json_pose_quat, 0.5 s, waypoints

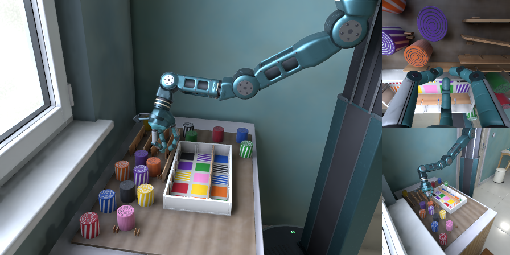R 595 -191 90, -12 5 -99, -82 -57 7, 16, tips 0 -16 152, 14 8 153, -14 8 152. Base. Camera 817 807 707, -27 -84 -46, -96 29 3
{"arm": {"position": [0.595, -0.191, 0.090], "rotation": [0.004, 0.883, -0.464, -0.064], "gripper": 0.016, "thumb": [0.000, -0.016, 0.152], "index": [0.014, 0.008, 0.153], "middle": [-0.014, 0.008, 0.152]}, "base": [0.000, 0.000, 0.000]}

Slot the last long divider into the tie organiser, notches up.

{"arm": {"position": [0.587, -0.189, 0.067], "rotation": [0.000, 0.884, -0.464, -0.064], "thumb": [0.000, -0.016, 0.153], "index": [0.014, 0.008, 0.152], "middle": [-0.014, 0.008, 0.153]}, "base": [0.000, 0.000, -0.001]}
